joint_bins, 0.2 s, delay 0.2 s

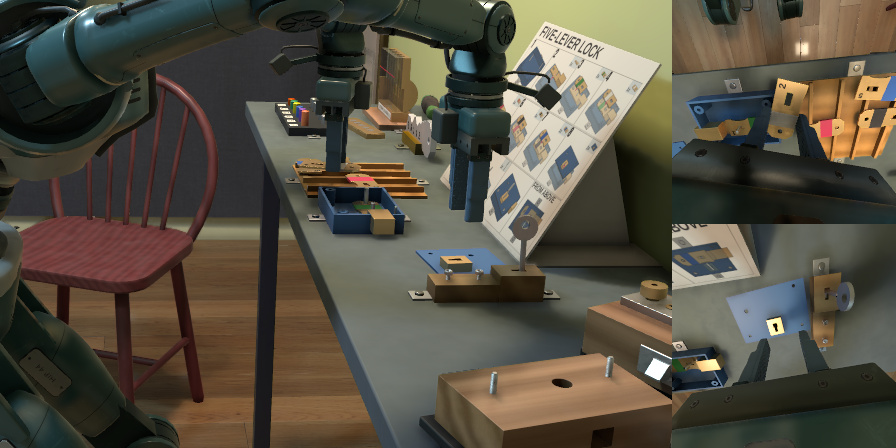R joints 119 34 -124 85 -65 77 36, 524 -210 87, 1 0 -100, 9 -100 0, 42. L joints 125 25 -125 108 -63 65 48, 420 99 65, 1 -1 -100, 32 95 0, 36. Torso joints 309. Base. Camera 153 -1429 438, 17 94 -29, 99 -16 5

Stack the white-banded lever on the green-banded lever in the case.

128 128 128 128 128 128 128 96 129 119 124 120 137 124 188 0 128 128 128 128
